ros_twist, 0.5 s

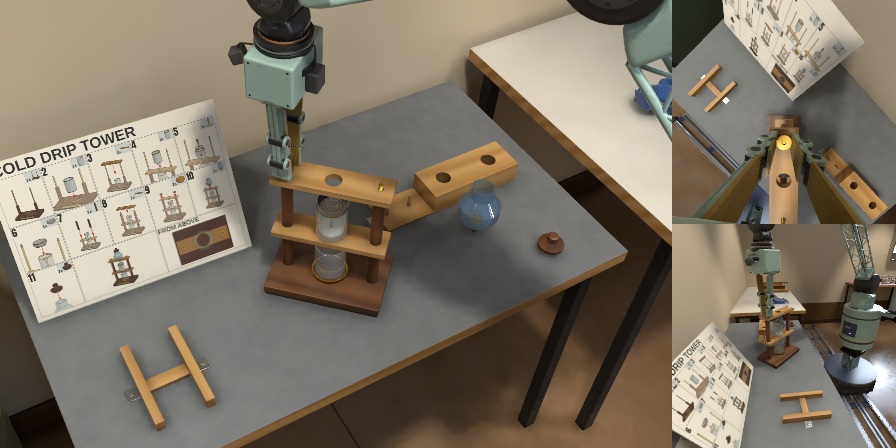R 909 45 292, 0 0 -100, 19 -98 0, 26. Base. Camera 300 893 1275, 35 -58 -74, -84 -54 3

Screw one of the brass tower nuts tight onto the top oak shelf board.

twist: {linear: {x: 0.000, y: 0.000, z: -0.001}, angular: {x: 0.00, y: 0.00, z: -1.55}}
gripper: {position: 0.019}
cmd_vel: {linear: {x: 0.000, y: 0.000}, angular: {z: 0.000}}
